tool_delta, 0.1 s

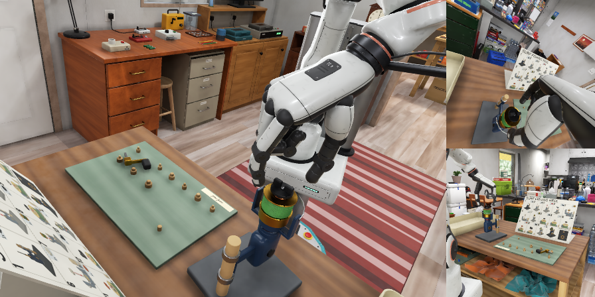R 144 276 385, 0 100 0, -97 0 -26, 47, tips 21 19 176, 21 114 178, 9 62 105, -14 57 94, -30 55 84. Base. Camera 520, 8 53 84, 99 -15 0

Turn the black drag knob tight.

R509486502500500500499t500500500i500500500m500500499r500500499l500500500 B500500500
